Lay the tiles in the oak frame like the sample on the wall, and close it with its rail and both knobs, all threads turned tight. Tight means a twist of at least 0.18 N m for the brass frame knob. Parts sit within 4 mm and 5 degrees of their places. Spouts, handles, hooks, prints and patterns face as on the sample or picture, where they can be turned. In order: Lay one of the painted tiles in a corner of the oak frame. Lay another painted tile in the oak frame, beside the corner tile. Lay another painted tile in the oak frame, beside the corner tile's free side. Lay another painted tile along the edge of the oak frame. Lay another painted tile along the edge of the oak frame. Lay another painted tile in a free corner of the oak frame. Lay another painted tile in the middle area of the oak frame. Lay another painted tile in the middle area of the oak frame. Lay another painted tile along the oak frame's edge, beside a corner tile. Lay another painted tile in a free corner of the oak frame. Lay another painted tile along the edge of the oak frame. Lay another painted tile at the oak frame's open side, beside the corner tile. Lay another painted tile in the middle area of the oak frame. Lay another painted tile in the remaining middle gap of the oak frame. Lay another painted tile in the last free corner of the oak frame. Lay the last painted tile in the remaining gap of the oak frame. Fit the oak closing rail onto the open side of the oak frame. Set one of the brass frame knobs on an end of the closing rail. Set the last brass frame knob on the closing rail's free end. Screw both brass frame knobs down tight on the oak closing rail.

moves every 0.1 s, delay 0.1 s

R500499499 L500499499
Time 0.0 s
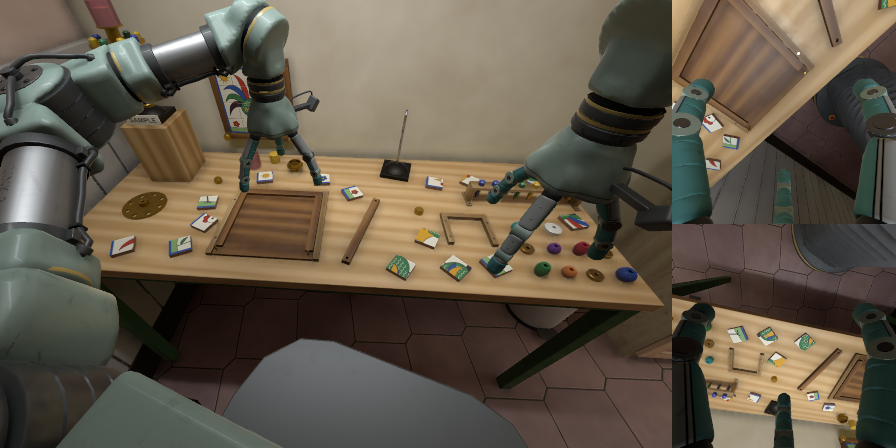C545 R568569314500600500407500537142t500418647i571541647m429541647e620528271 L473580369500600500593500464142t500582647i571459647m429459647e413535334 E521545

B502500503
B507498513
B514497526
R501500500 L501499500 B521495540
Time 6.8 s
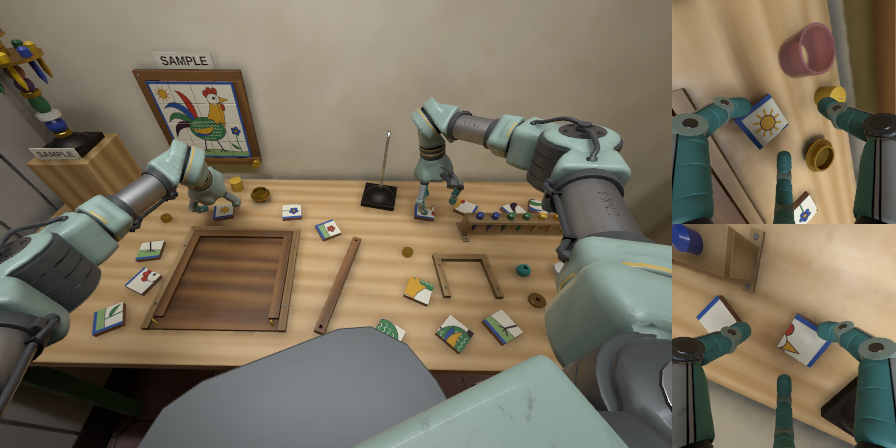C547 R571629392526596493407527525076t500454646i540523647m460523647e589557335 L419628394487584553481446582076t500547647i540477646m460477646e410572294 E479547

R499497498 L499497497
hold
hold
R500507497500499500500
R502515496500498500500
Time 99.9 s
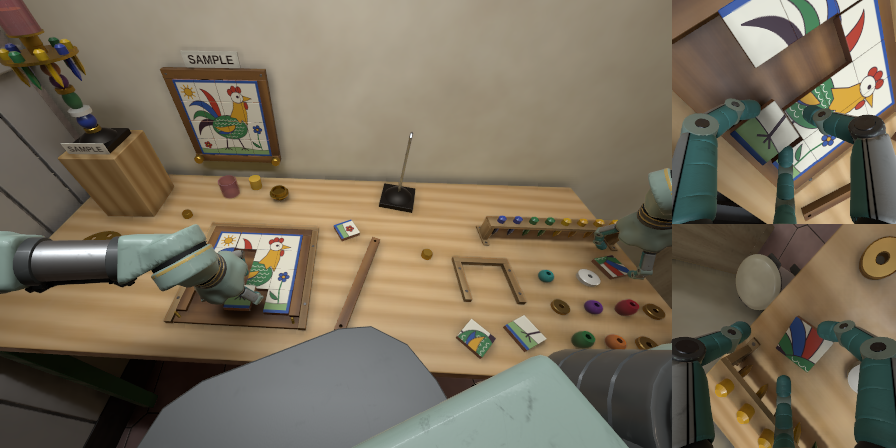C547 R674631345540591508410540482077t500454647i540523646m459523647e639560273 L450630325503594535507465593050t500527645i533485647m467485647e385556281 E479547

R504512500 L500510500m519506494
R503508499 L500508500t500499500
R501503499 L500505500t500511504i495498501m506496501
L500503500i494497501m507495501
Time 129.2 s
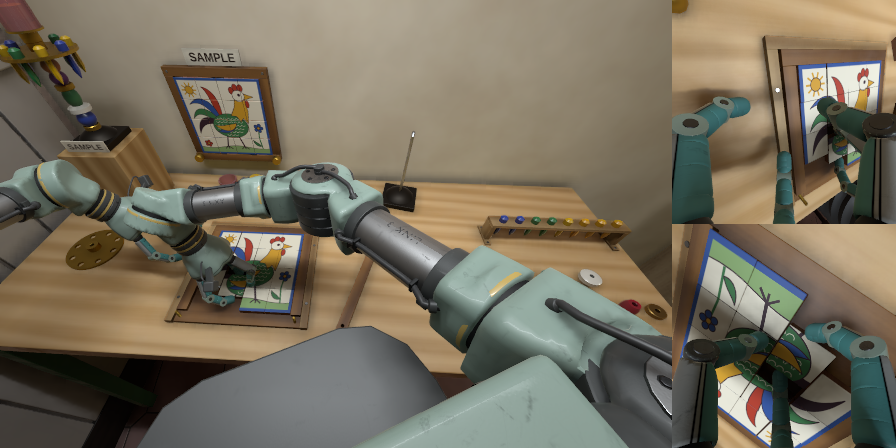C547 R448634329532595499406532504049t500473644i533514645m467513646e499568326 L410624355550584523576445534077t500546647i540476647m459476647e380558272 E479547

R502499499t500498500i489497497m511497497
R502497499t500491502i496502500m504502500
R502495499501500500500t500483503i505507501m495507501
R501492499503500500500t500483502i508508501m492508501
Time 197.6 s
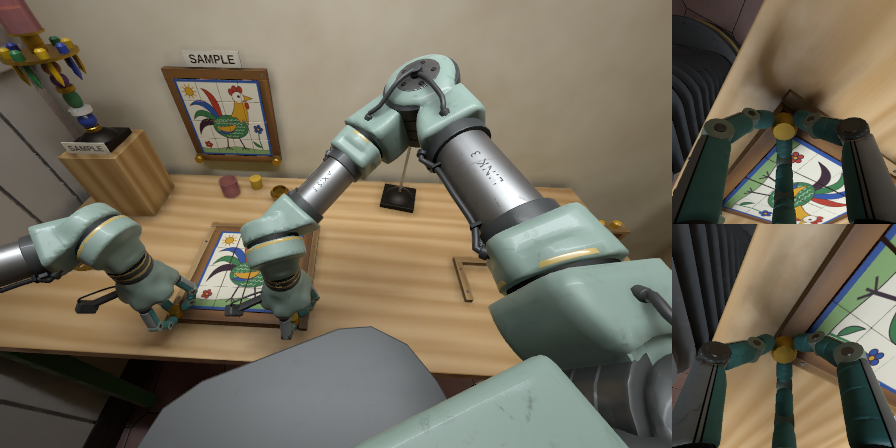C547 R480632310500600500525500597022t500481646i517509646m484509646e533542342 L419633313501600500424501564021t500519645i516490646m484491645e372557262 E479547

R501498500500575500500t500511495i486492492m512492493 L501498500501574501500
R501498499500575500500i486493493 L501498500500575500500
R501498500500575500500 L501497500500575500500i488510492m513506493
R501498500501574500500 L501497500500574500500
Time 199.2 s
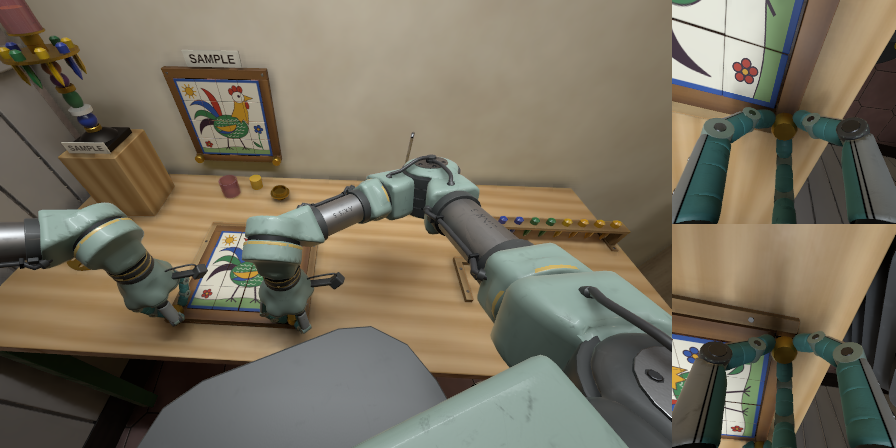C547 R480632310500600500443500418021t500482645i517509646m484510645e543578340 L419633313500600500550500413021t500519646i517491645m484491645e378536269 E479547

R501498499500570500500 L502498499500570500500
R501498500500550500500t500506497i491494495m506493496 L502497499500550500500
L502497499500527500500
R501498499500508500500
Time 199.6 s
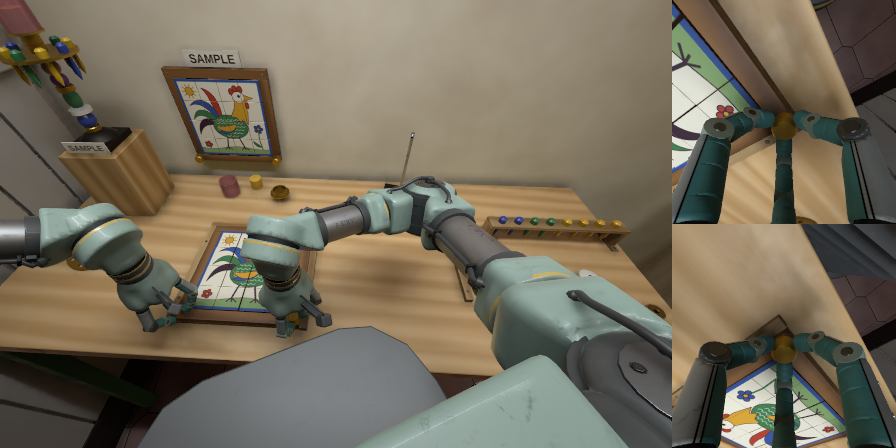C547 R480632310500600500403500477022t500481645i517509646m484509645e543585338 L419633313501600500479500402021t500519646i517491645m484491645e379534269 E479547

Rt500508497i489494495m507493496
Rt500509496i488494494m509493495
Rt500508497i490495495m507494496
hold
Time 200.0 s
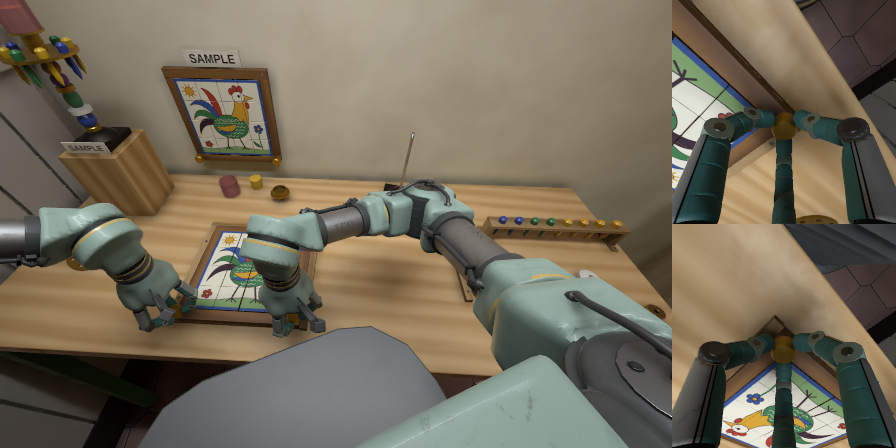C547 R480632310500600500402500480022t500481646i517509646m484509645e543585338 L419633313501600500475500403021t500519646i517491645m484491645e379534270 E479547

R502498500
R503497500
hold
Ri490494495m507493496 Lt500489495i488509494m512506494
R502498499t500508496i488492493m509492494
Rt500510496i487491493m511491494
Rt500510495i486491492m512490493
R502497499500498500500t500505498i493495497m506495497 L501498499500497501500t500494497i494505497m506503497
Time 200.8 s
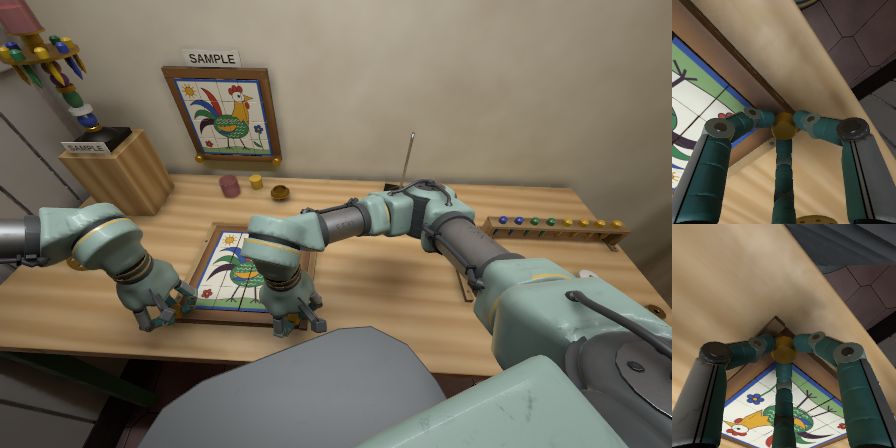C547 R481632310500600500402500480022t500482645i517510646m484509646e543585338 L419633313501600500475500403021t500519646i517491646m484491645e379534269 E479547

R502497499500493500500t500499500i500500501m500500501 L501497499500493500500t500499500i500500499m501500500
R502497499500485500500t500498500i501501500m499501500 L501497499500485500500t500502500i501499500m499499500
R502497500500475500500t500497500i502501500m498501500 L501497499500476500500t500503500i502499500m497499500
R501497500500462500500t500496500i503501499m497502499 L502497499500462500500t500504500i503498500m497499500
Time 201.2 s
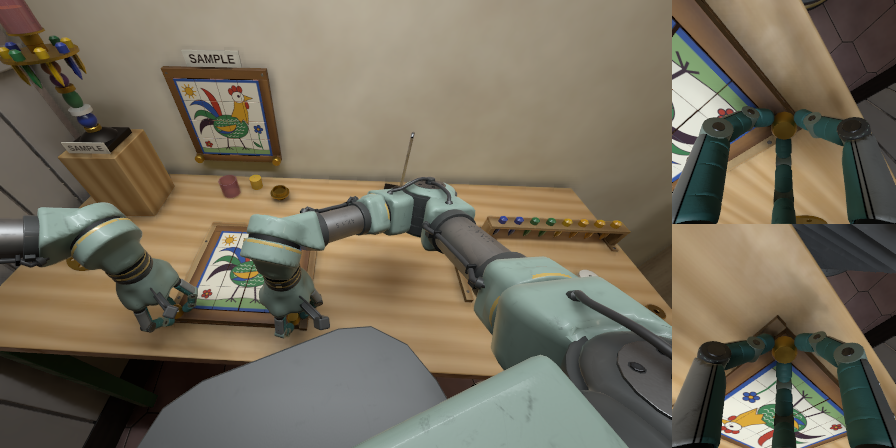C547 R481632310500600500406500466026t500480646i518511646m481511647e543583339 L419632313501600500490500401026t500522646i519490646m483490646e379534269 E479547

R501497500500446500500t500495500i505502499m496502499 L502497500500446500500i503498500m497499500e494516497
R501497499500434500500t500496501i504502500m495503500 L501497499499434500500t500502500
R501498499500427500500t500497501 L500498499499427500500
R500498499500425501500t500498501i502501501m498501501 L500498499500425500500t500501500i501499500m498499500
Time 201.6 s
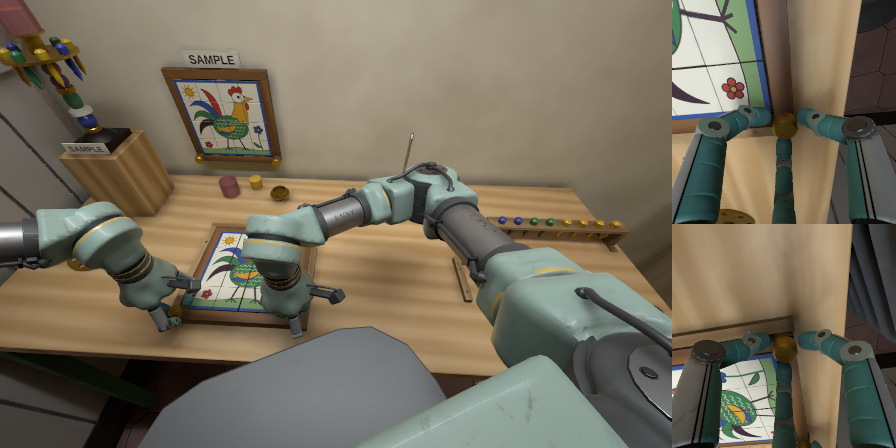C547 R481632310501600500450500414036t500474646i522513646m477513646e543575341 L419632313501600500556499417032t500524646i521488646m480489646e376539268 E479547

R501499499500425501500 L501499499500425500500t500502500i502499500m497498500
R501498499500425500500t500499500 L501498500500425500500i502498501m497498501
R501499499500425500500 L501499499500425500500t500502501
R500499499500425500500 L501499499500425500500
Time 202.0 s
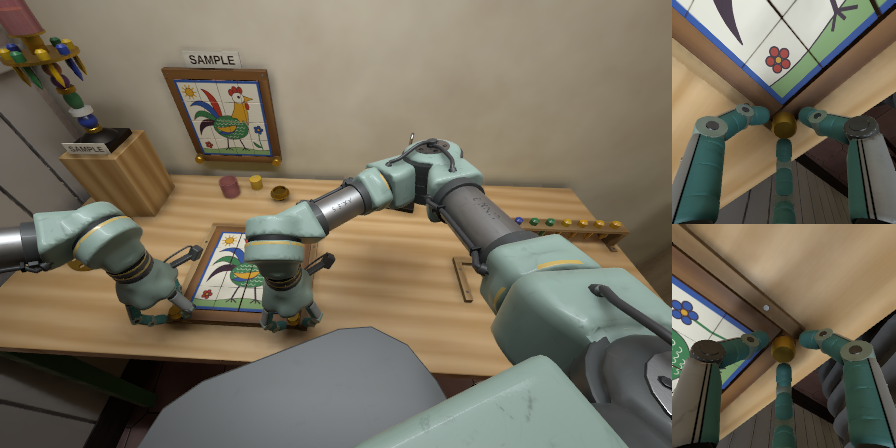C547 R480632310500600500535500406038t500473647i523513647m476514647e541565343 L419632313501600500600499491037t500526646i523487647m477487646e374544266 E479547

R501499499500426500500 L500499499500425500500
R501499499500426500500 L501499499500425500500
R501498499500425500500 L501498499500425500500
R501499499500425500500 L501499499499425500500
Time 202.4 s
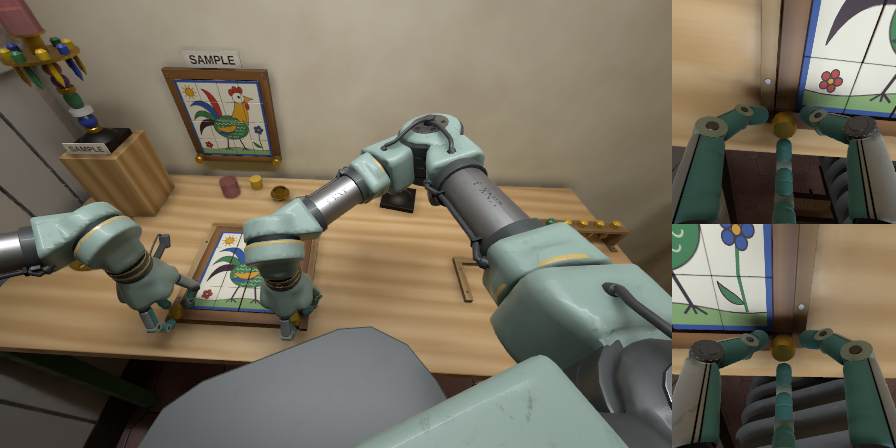C547 R480632310500600500594500467038t500473647i523513647m476514647e539556344 L419632313500600500571499571038t500527647i523486647m477487647e373550264 E479547

R501498499500425500500 L501499499499425500500
R501499499500425500500 L501499500500425500500
R501498500500425500500 L501498499500425500500
R501499500500425500500 L501498499500425500500
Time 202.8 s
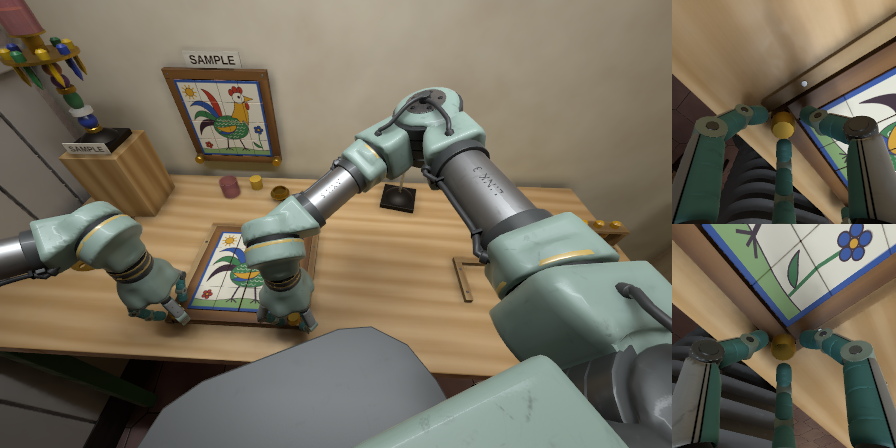C547 R480632310500600500585499552038t500473647i523513647m476514647e536547343 L419632313501600500490500599038t500527647i523486647m477487647e372556263 E479547

R501499500500427500500 L501499499500426500500e501513500
R501499499500427500500 L501499500500427500500
R501499499499427500500 L501499500500427500500
R501498499499426500500 L501498499500426500500
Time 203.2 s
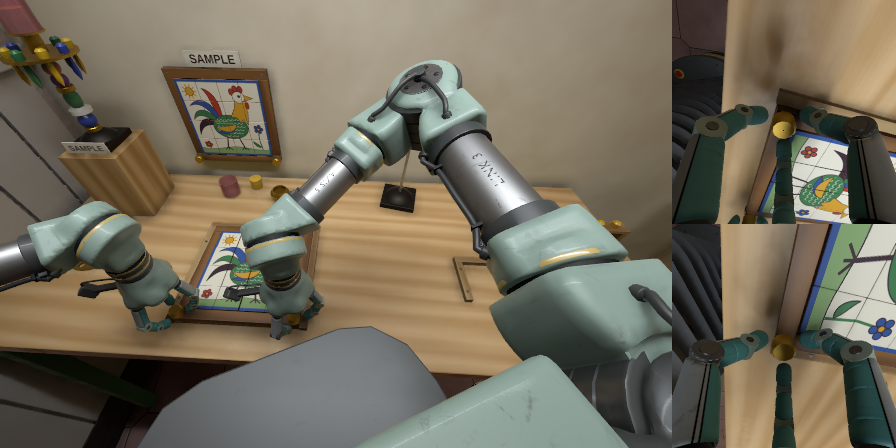C547 R480631310500600500515500599038t500473647i523513647m476514647e532538342 L419632313501600500418500557038t500527647i523486647m477487647e372560262 E479547

R501499500500426500500 L501499499499425500500e501516498
R501500499500425500500 L501500499499425500500
R501501499500425500500 L501501500500425500500
R502501499500436500500 L501501499500436500500
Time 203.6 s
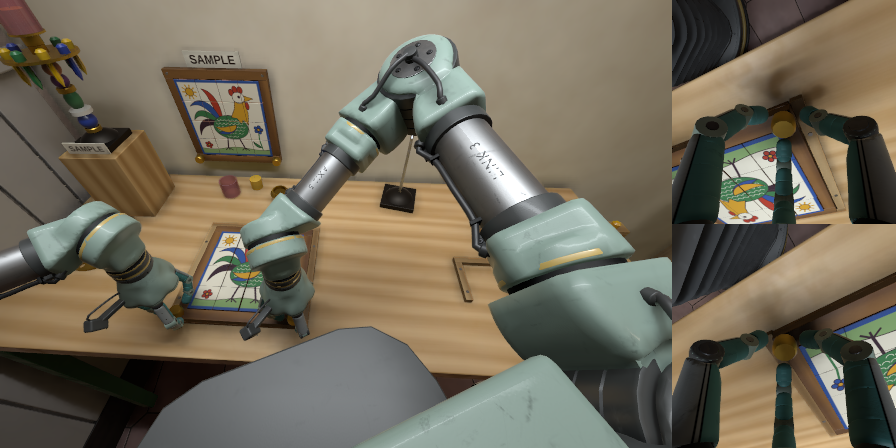C547 R480632310500600500434500575038t500473647i523513647m476514647e528532340 L419633313501600500404500472038t500527647i523486647m477487647e372566261 E479547

R501501500500459500500 L501500499500459500500
L501499499
R501499499
hold
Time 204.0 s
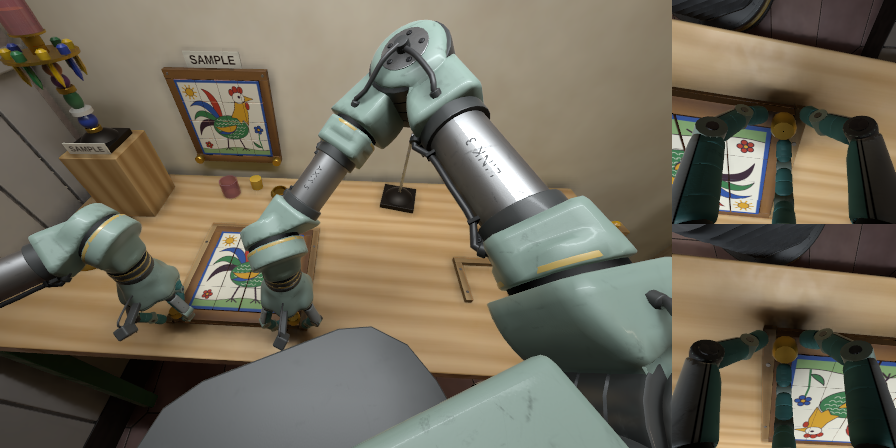C547 R480633310500600500411500547038t500473647i523513647m476514647e527530338 L419633313501600500420501440038t500527647i523486647m477487647e372569260 E479547

hold
R501499499500502500500t500507500i494496500m507496500 L501498500500502500500t500492500i493504500m507504500
R500499500500504500500t500512500i490494500m511494500 L501498500500504500500t500487500i489506500m511506500
R500499500500507500500t500512500i489494500m511494500 L502498500500507500500t500487500i489506500m511506500
R500499500500512501500t500502499i497498499m503498499 L502498499500512500500t500497499i497502499m503502499
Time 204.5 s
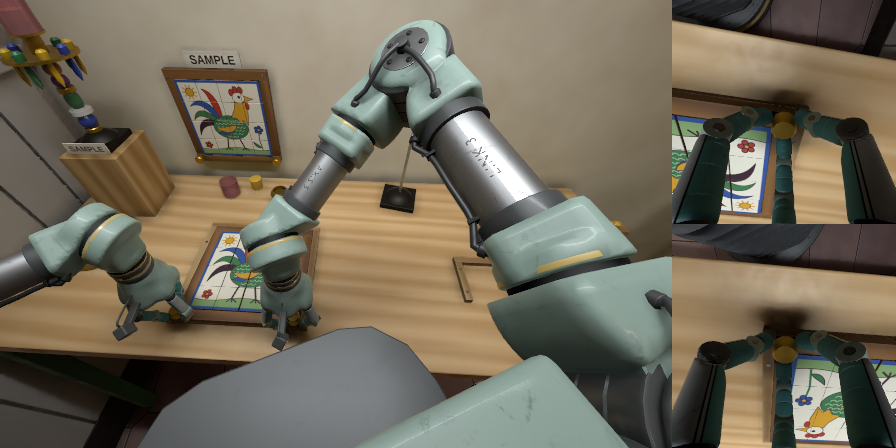C547 R480632310501600500413500550023t500481647i518510648m483510648e527530339 L419633313501600500418501443023t500519648i517490648m484490648e372569260 E479547

R501499499500522501500t500504497i493497496m506497496 L502499499500522500500t500494496i492505495m507504495
R501500499500534500500t500508494i487494492m511493492 L501499500500535500500t500489493i487509491m514507491
R501499499500550500500t500512494i484492491m515491491 L501499500501550500500t500491495i490508494m512505494
R501499499500563500500 L501498500501563500500i491507495m511504495
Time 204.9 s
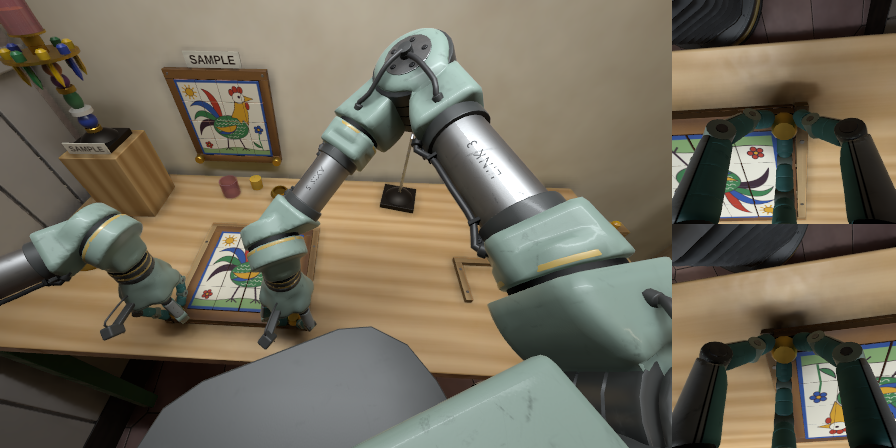C547 R480633310500600500436500576022t500481646i517509646m484509646e528533340 L419633313501600500403501476021t500519646i516490646m484491646e372567261 E479547

R501498499500571500500i485493492m514492492 L501497499501570500500
R501498499500574500500 L501497500501573501500m510505495
R501498500500574500500 L501497500501574500500t500491496i490508494
R501498499501574500500 L501497500501575500500t500490495i488509493m512506493
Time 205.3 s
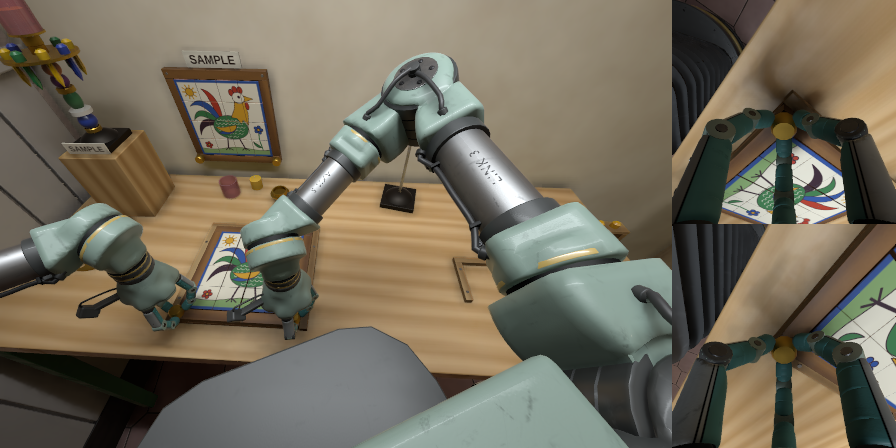C547 R480633310500600500514500599021t500481646i517509646m484509646e532540342 L419633313501600500417500556022t500519646i517490647m484491646e372561262 E479547

R501498500501574500500 L501498500501575500500t500489495i486510492m514507493e502479506
R501498500501574500500 L501497500501574501500t500488495m515508492
R501498500500574500500 L501497500501574501500i486511492
R501498500500574501500 L501497500500574501500
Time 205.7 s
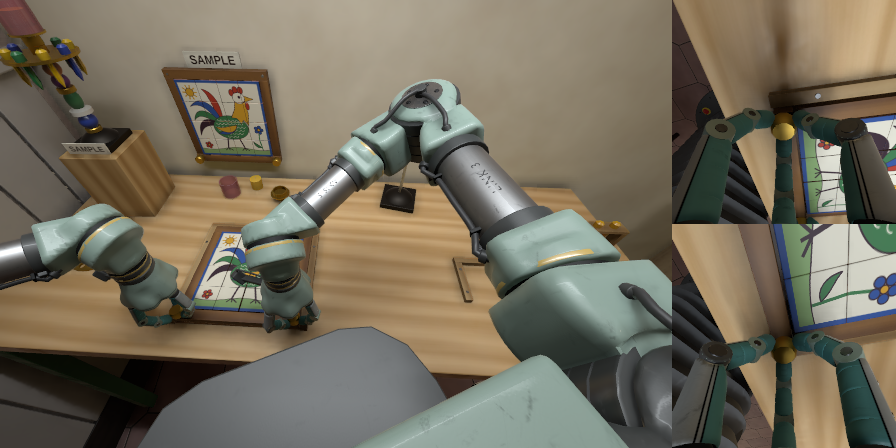C547 R480633310500600500585500553021t500481646i517509646m484509646e536548343 L419633313500600500489500599021t500518646i516490646m484491646e373554264 E479547

R501498500500575500500 L501497500500574500500t500491496i489510493m512507494
R501498500501574500500 L501497500500574500500t500489495i487511492m514508493
R501498500500574500500 L501497500501574500500m515508492
R501498500500574500500 L501497500501574500500
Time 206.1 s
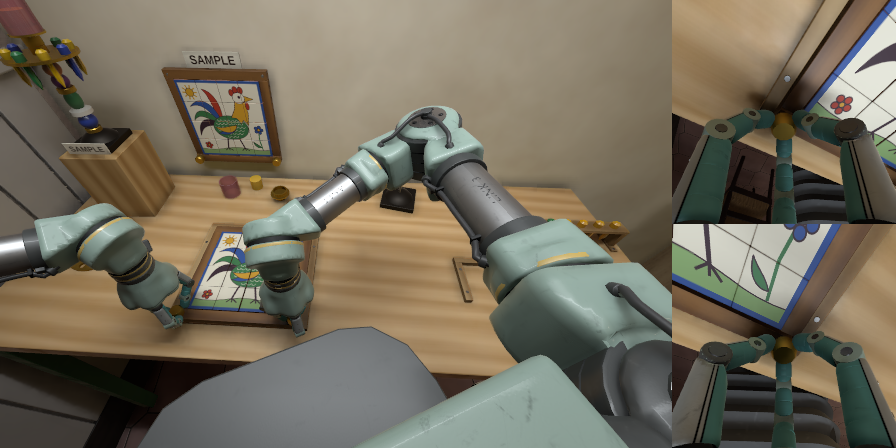C547 R480633310500600500595500469021t500481646i517509646m484509646e539557344 L419633313500600500569500572021t500518646i516490646m484491646e374549265 E479547

R501498499500574500500 L501497500501574500500
R501498499500575500500 L501497500500574500500
R501498499501574500500 L501497500501575500500
R501498499500574500500 L501497500501575500500
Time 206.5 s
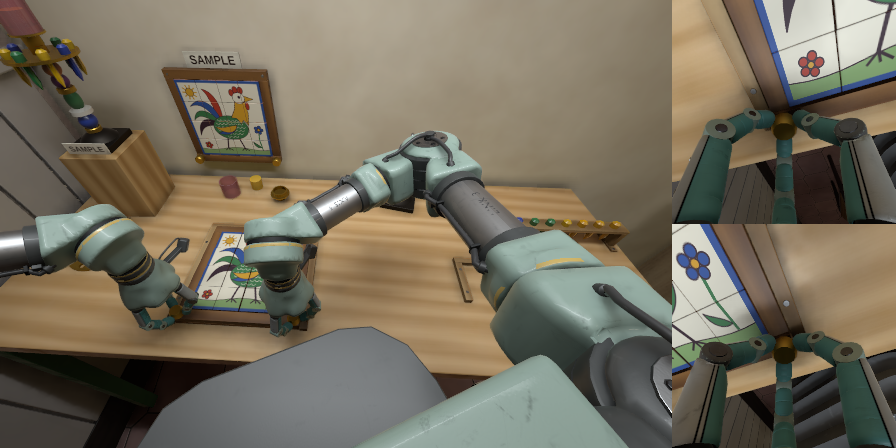C547 R480633310500600500537500407021t500482646i517509646m484509646e541567343 L419633313501600500600499493021t500519646i516490646m484491646e375544266 E479547

R501498499500574500500 L502497500501575500500
R501498500500574500500 L502497500500574500500
R501497500500574500500 L502497500500574501500
R501497499500574500500 L502497500501574500500
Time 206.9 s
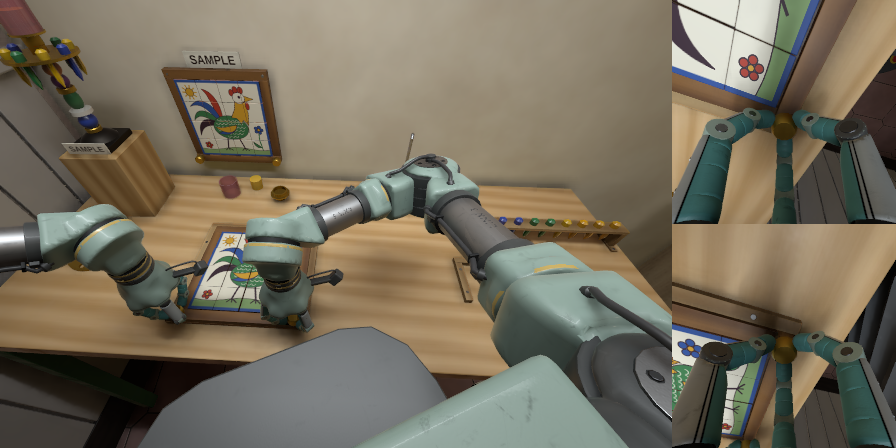C547 R480633310500600500453500412021t500482646i517509646m484510646e543577341 L419633313501600500559499419021t500519646i516490646m484491646e377540268 E479547

R501497499500574500500 L502497500501574500500
R501498499501570500500i484492491m513490492 L502497500501570500500
R501498499501550500500 L502497500500550500500
L502497500500527500500
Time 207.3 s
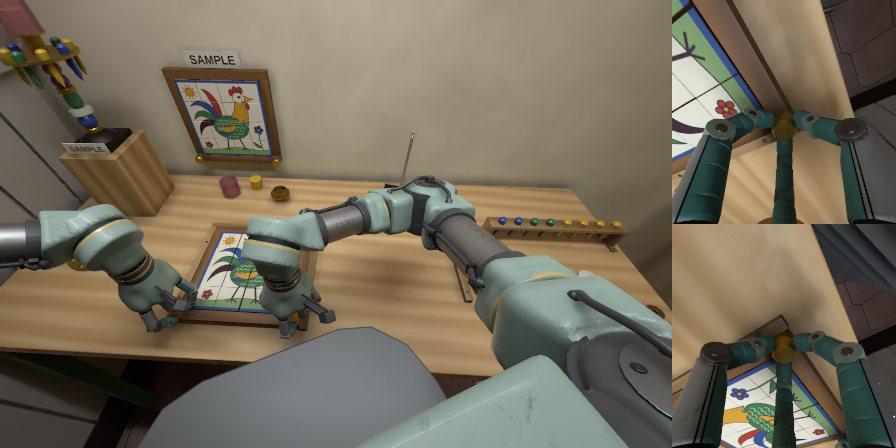C547 R480633310500600500404500474021t500482646i517509646m484509646e543585338 L419633313501600500483500402021t500519647i516491646m484492646e378536269 E479547

R501497500500508501500
hold
Lt500487494i487511492m515506492
R501497500500499500500t500508497i488494495m510494495 Lt500490495i490508494m511505494
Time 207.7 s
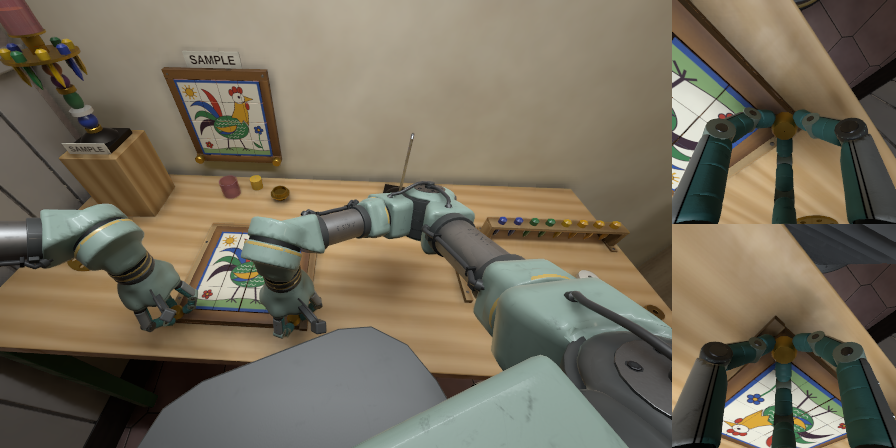C547 R480633310500600500402500481021t500482646i517509646m484509646e543586338 L419633313501600500475500403021t500519647i516491646m484492646e378536269 E479547

R501497500500495500500t500503499i496498498m504498498 L502497499500495500500t500497498i497503498m504502498
R501497500500489500500t500499500i501500500m499500500 L502496499500489500500t500501500i500499500m499500500
R501497499500480500500t500498500i502501500m498501500 L502496499500479500500t500502500i502499500m498499500e501500501
R501497499500470500500t500497500i502501500m497502500 L502496499500469500500t500503500i503498500m497498500
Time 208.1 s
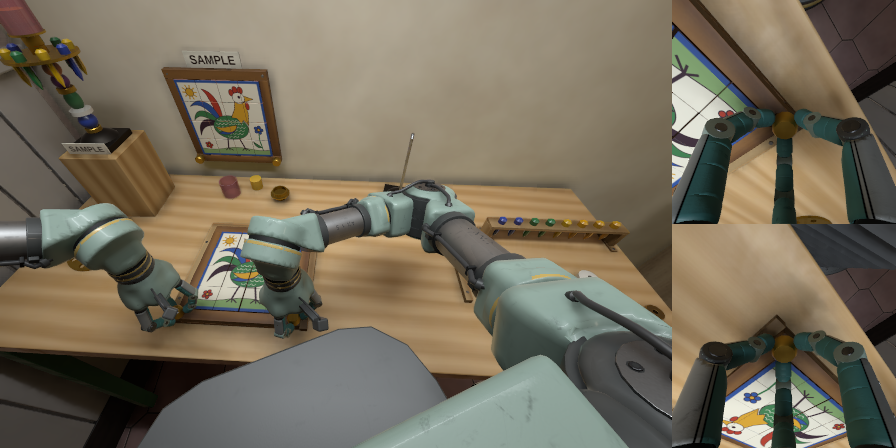C547 R480633310500600500405500470025t500480646i519510647m482509646e543585338 L419633313501600500485500401025t500522647i517490646m482491646e378536269 E479547

R501497499500454500500t500496500i503502500m496503500 L501497499500453500500t500503500i504498500m497498500
R501497499500440500500t500495500i504503500m495503500 L500497499500439500500t500505500i505497500m494496500
R501497499500430500500t500496500m496503500 L500498499499430500500i504497500
R501498499500426500500t500497500 L500498498499426500500m497498500
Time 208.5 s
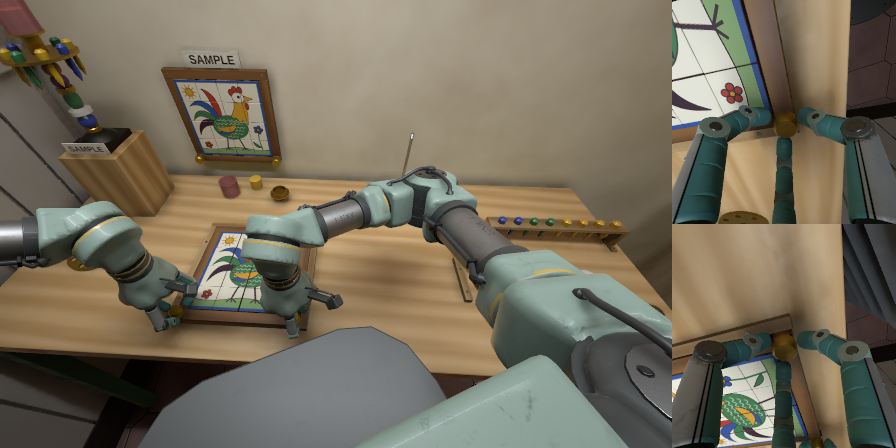C547 R480632310500600500440500420035t500475646i522513647m478512646e542577341 L419632313501600500547500411036t500526647i522488646m478487646e377538268 E479547

R501499499500425500500 L501499499499425500500
R501499499500425500500 L501499499500425500500
R501499499500425500500 L501499499500425500500
R501498499500425500500 L501499499500425500500
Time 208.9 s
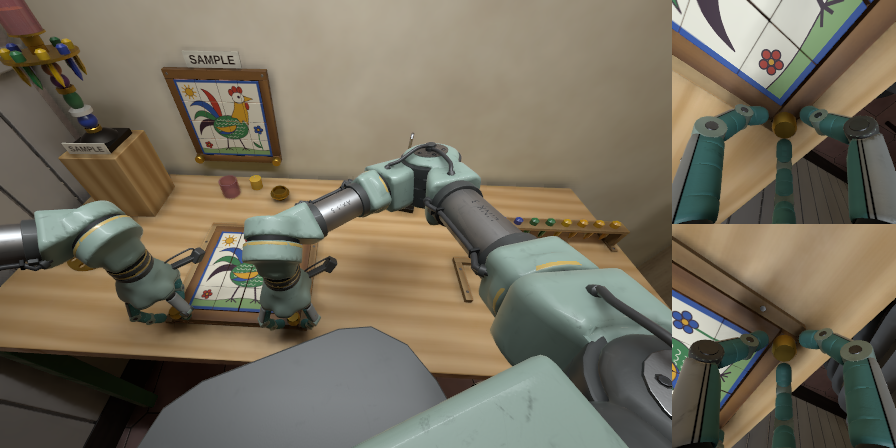C547 R480632310500600500524500403037t500473646i523513647m477513646e541567343 L419632313501600500598499479038t500527647i523486646m476487646e375543266 E479547

R501498499500425500500 L501498499500425500500
R501498499500425500500 L501499499499425500500
R501499500500425500500 L501498499499425500500
R501499500500425500500 L501499499500425500500e499513499
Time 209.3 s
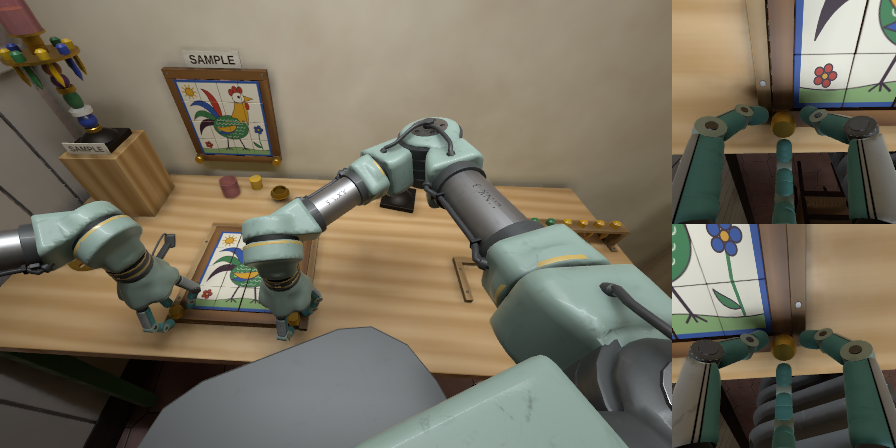C547 R480632310501600500590500457037t500473646i523513647m477513646e539557344 L419632313501600500578499563038t500527647i523486646m476487646e374548265 E479547

R501499500500425501500 L501499499500425500500
R501499499500425500500 L501499499500425500500
R501498499500425500500 L501499499499424500500
R501498499500425500500 L501498500500425500500
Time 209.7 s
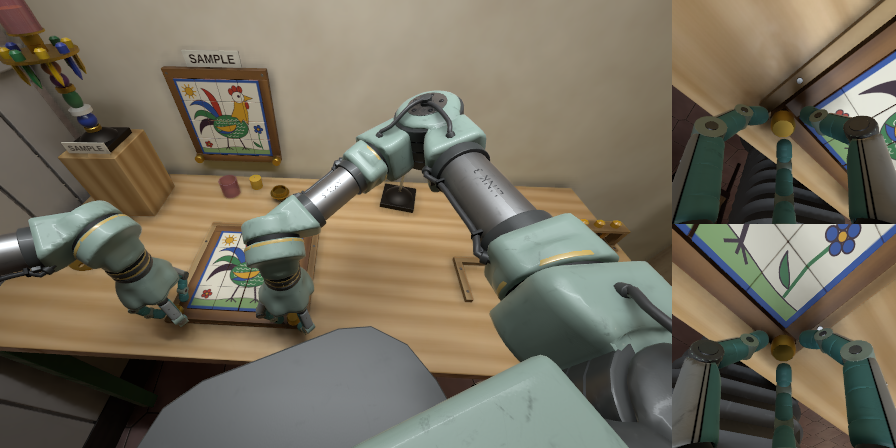C547 R480632310500600501590500543037t500473646i523513647m477513646e536548343 L419632313501600500501500600038t500527647i523486646m476487646e373552264 E479547

R501499499500425500500 L501499499500425500500
R501499499500425500500 L501498499500425500500
R501499499500425500500 L501499499499425500500
R501498500500425500500 L501498500499425500500
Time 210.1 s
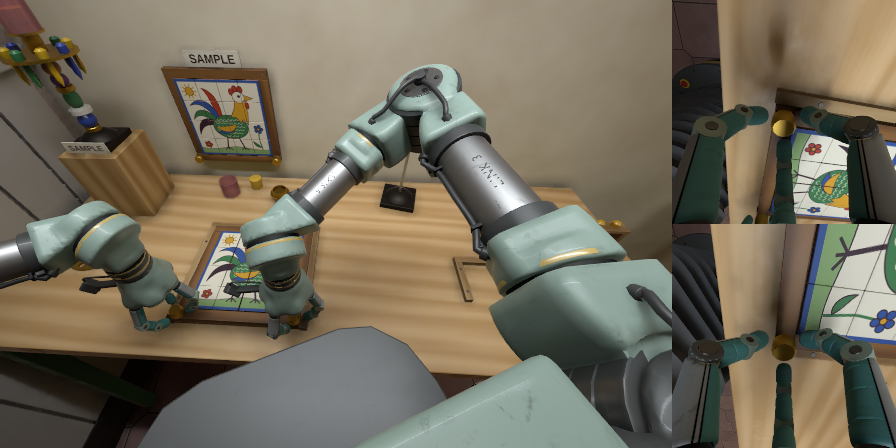C547 R480632310500600501524499597037t500473646i523513647m477513646e533539342 L419631313501600500423500564038t500527647i523486646m476487646e372558262 E479547

R501499500500425500500 L501499499499425500500
R501500500500425500500 L501499500500425500500
R501501499500425500500 L501501499500425500500
R501501499500429500500 L501501499500429500500e502518498
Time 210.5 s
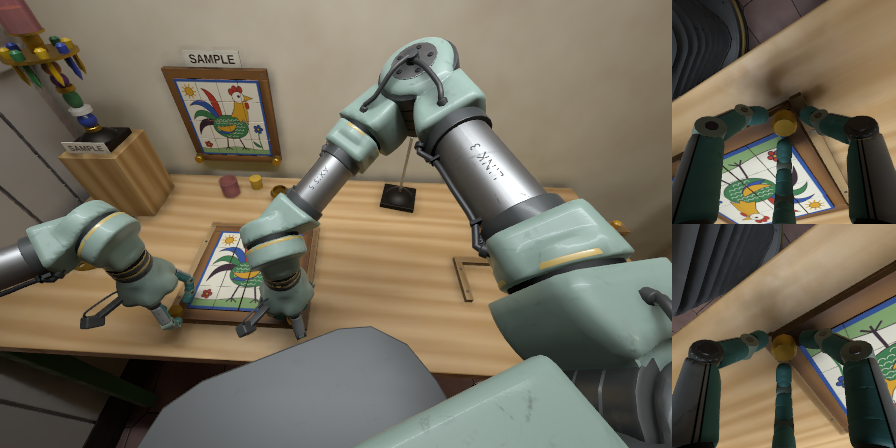C547 R480632310500600500440499580037t500473646i523513647m477513646e529532340 L419632313501600500402501481038t500527647i523486646m476487646e372565261 E479547

R501501499500450500500 L501501499500449500500
R501500500500473500500 L501500500500473500500
hold
hold
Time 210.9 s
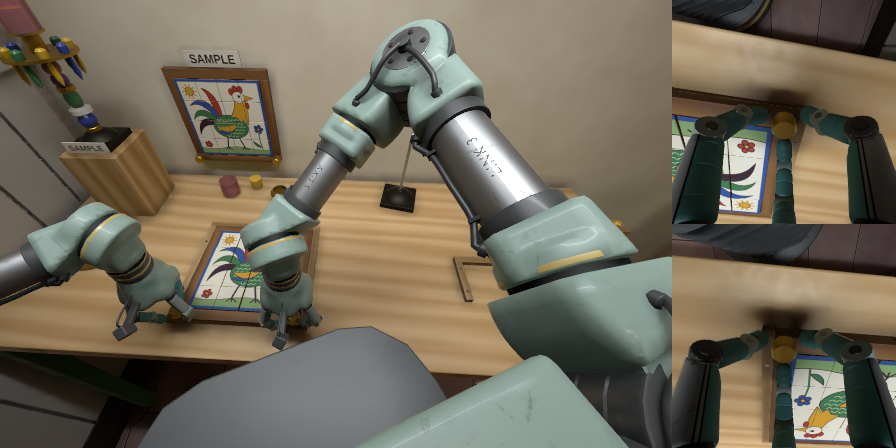C547 R480632310500600500411500546037t500473646i523513647m477513646e527529339 L419632313501600500420501440038t500527647i523486646m476487646e372568260 E479547

hold
R501499499500503500500t500503500i496498500m503499500 L501498499500502500500t500495500i497502500m503502500
R501499499500505500500t500511500i490494500m509495500 L501497499500504500500t500487500i490506500m510506500
R501499499500508500500i490494500 L501497499500508500500
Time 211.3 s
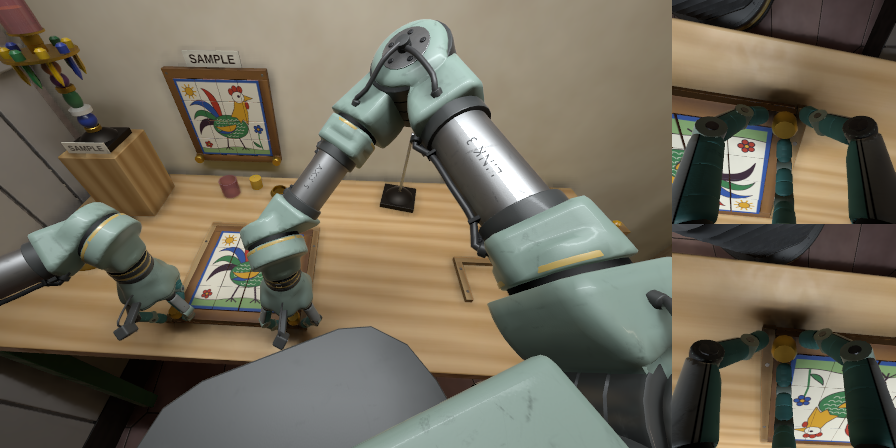C547 R480632310500600500412500548031t500476646i520512647m479512646e527530339 L419632313501600500419501442031t500523647i521488646m479488647e372568260 E479547

R501499499500511500500t500511500i490495500m509494500 L501498499500512501500i490506500m510506500
R501499499500522500500t500501499i496498498m501499499 L501499499500522501500t500497497i498501498m502501498
R501499499500534500500t500505496i491495494m506497496 L501499500500534500500t500492495i492505494m508504494
R501500500500551500500t500509494i487492491m510494493 L501499500500550500500t500487492i487509490m515507490
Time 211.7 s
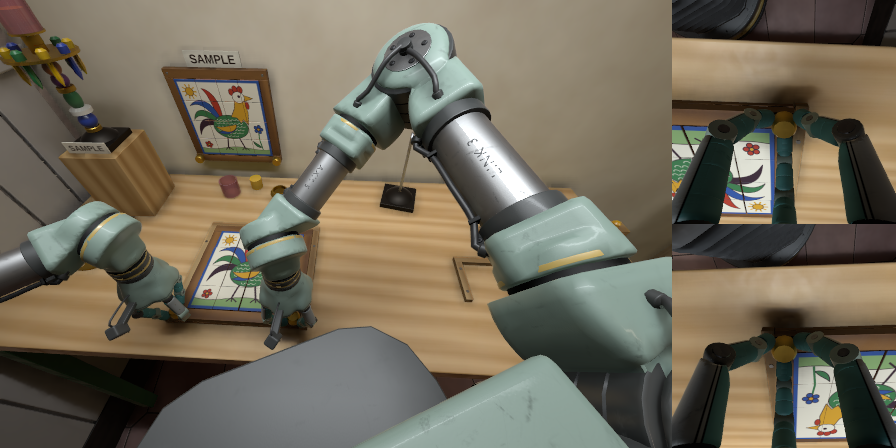C547 R480632310500600500425500566023t500480647i517509647m483510647e528531339 L419632313500600500408500461023t500520647i516490646m483491647e372566261 E479547

R501499500500563500500i488494493 L501498500500563500500
R501498499500571500500t500508496m509494495 L501497499501571500500
R502498499500573500500t500508497m508495496 L502497499501574500500i487510493
R502498499500574500500t500509496i487494494m510494495 L502497499501574500500
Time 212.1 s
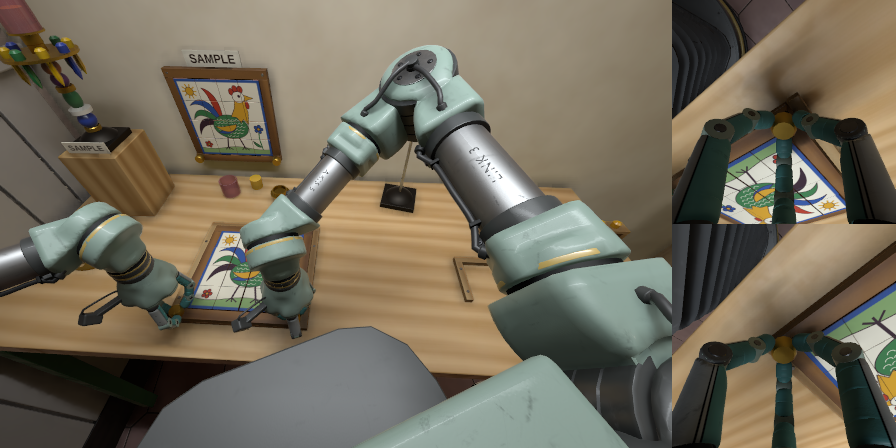C547 R480632310500600500493500600022t500481646i516509646m484510645e532538341 L419633313501600500407501537021t500518646i516490645m484491646e372561261 E479547

R501498499501574500500t500511495i486492492m512493494 L501497499501574500500i488510493
R501498499501574500500t500512495i484492492m513492493 L501497499501574500500e504480508
R501498499501574500500i484492491 L501497499500574500500
R501498499500574501500 L501497499501574501500
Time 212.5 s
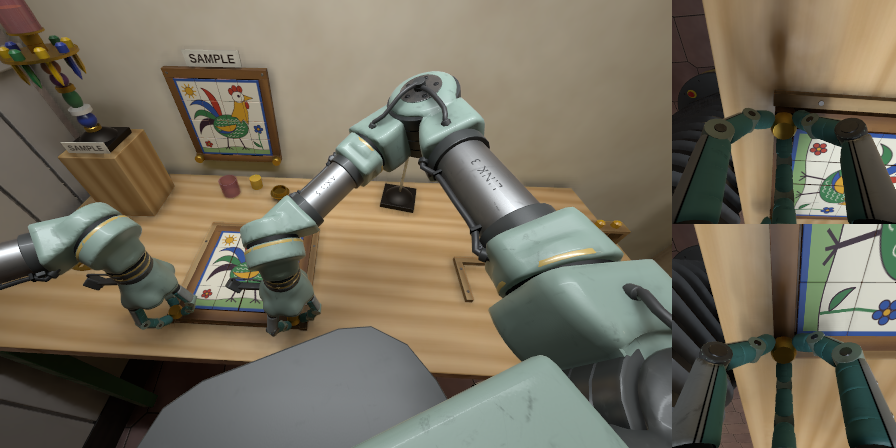C547 R480632310500600500572500570021t500482646i516509646m484510645e535545343 L419632313501600500468500595021t500518646i516490646m484491646e372554263 E479547

R502497500500575500500 L501497500501574501500
R501497499500574500500 L501497500501574500500
R501498499500574500500 L501497500500574500500
R501498499500574500500 L501497500500574500500
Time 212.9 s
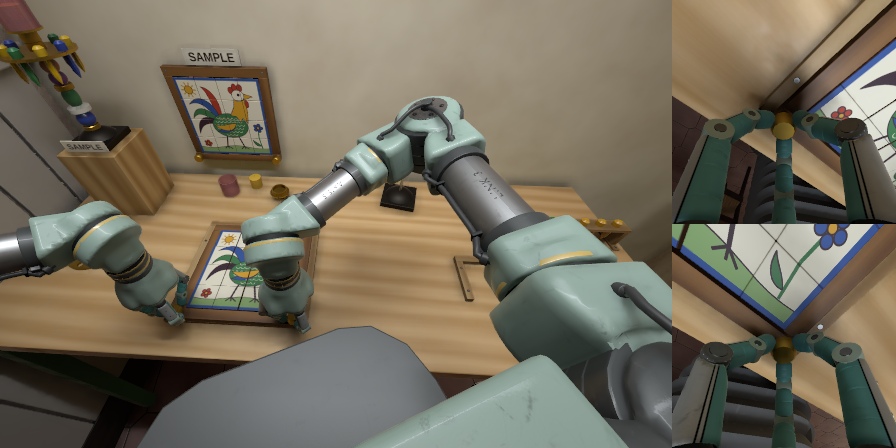C547 R480632310500600500600500490021t500482646i516509646m484510645e538554344 L419632313501600500552500585021t500518646i516490646m484491646e373548264 E479547

R501497499500574500500 L501497500501575500500
R501497499500574500500 L501497499501575500500
R501497499500574500500 L501497499501574500500
R501498499501574500500 L501497500501574500500e506485507
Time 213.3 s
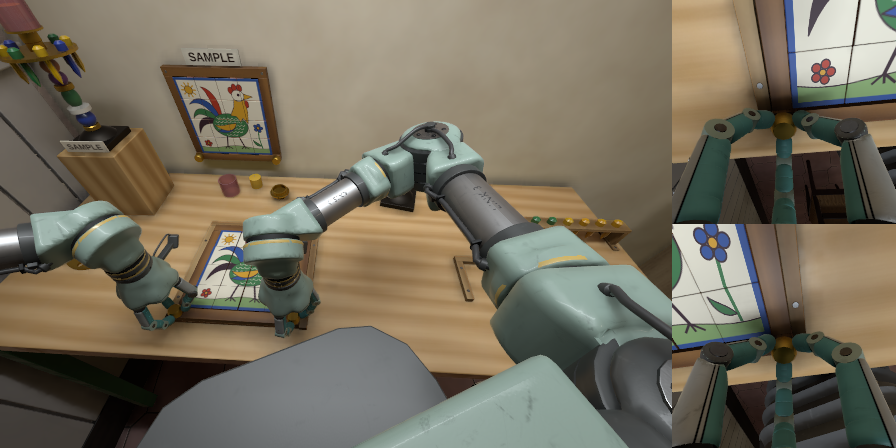C547 R480632310500600500556500417021t500482646i516509646m484510646e541563343 L419632313501600500599499515021t500518646i516490646m484491646e375544266 E479547

R501498499500574500500 L501497500501574500500
R501497499500574500500 L501497500501574500500
R501498500500575500500t500509495i487493493m511493494 L501497500501574501500t500489495i488511493
R501498500500575500500t500507497i489494495m508494496 L502497500500574501500
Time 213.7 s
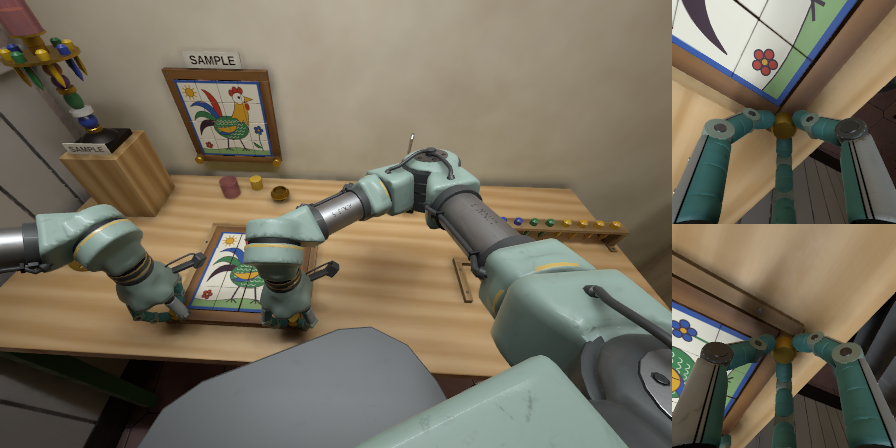C547 R480633310500600500473500404021t500482646i516509646m484510646e542574341 L419633313501600500575500434021t500519646i516490646m484491646e376540267 E479547

R501497500500574500500t500509496i487493494m510493495 L502497500500575501500
R501497499500574500500t500510495i485492492m511492494 L502497500500575500500
R501497499500570500500t500509496i486493493m510493495 L501497499500570500500
R500498499500550500500t500508496i487493493m509493495 L501497499500550500500
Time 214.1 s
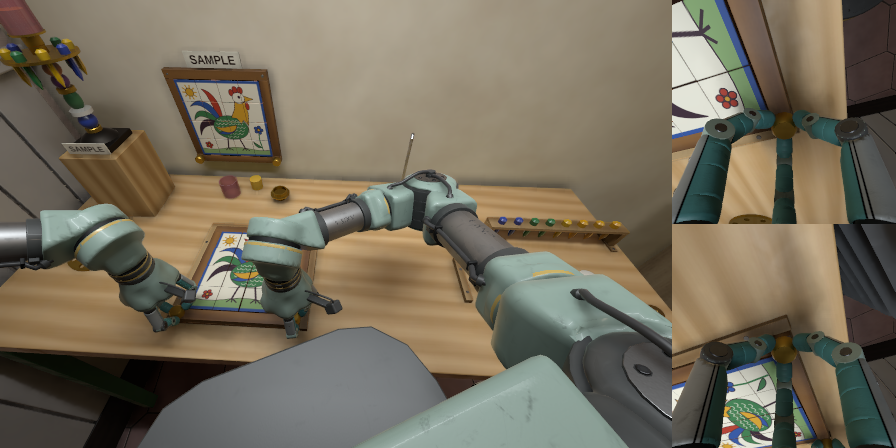C547 R480633310500600500409500459022t500482646i517509646m484510646e543583339 L419633313501600500498500400021t500519646i516491646m484491645e378536269 E479547

R501498500501526500500t500507497i488494494m508494496
hold
R501497500
Rt500509496i487493493m510493495
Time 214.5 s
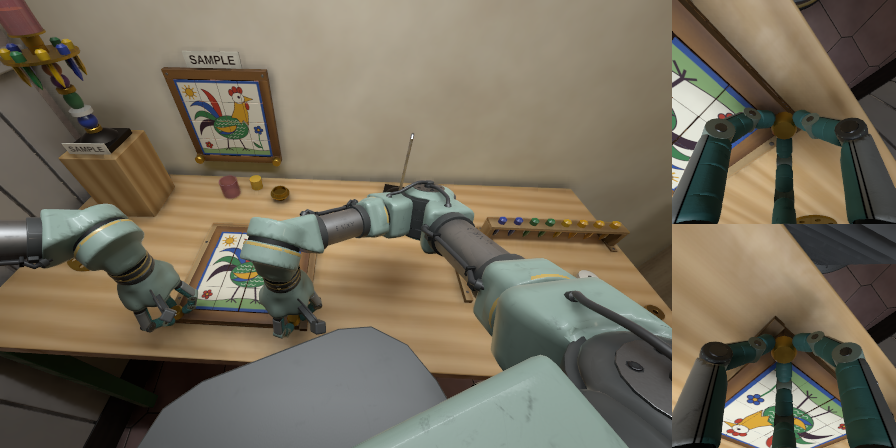C547 R480633310500600500402500481022t500481646i517509646m484510646e543586338 L419633313501600500475500403021t500519646i516491646m484491645e379535269 E479547

Rt500511495i485492492m511493494 L502497499500500500500
Rt500512494i483492491m513492493
R501497500500497500500t500506498i491496496m506496497 L501497499500498500500t500494498i494506497m507504497
R501497500500492500500t500499500i500501500m499500500 L501496499500493500500t500499500i500500501m501500500
R501497500500484501500t500498500i501501500m498501500 L501496499500485500500t500501500i501499500m499499500
R501496500500475501500t500497500i502501500m498502500 L501496499500476500500t500502500i502499500m498499500
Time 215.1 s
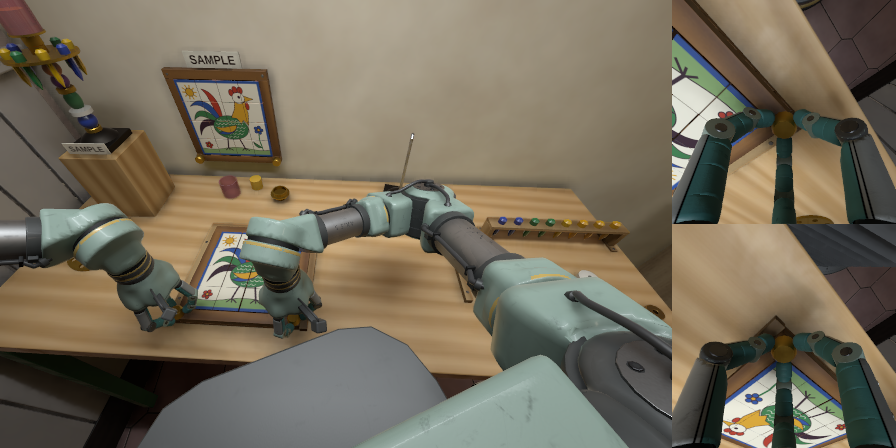C547 R480633310500600500404500474025t500480646i518510647m483510646e543585338 L419633313501600500482500402024t500521647i518490647m483490646e378535269 E479547

R501497499500462500500t500497500i503501500m497502500e500488505 L501497499500462500500t500503499i503498499m497499499
R501497499500446500500t500495500i505503499m495503500 L501497499500446500500t500506500i505497500m495497500
R501498499500434499500i505503499 L501498499500434500500t500505500m495497500e497508498
R501497499500427500500t500496500i503502500m497502501 L501498499500427500500
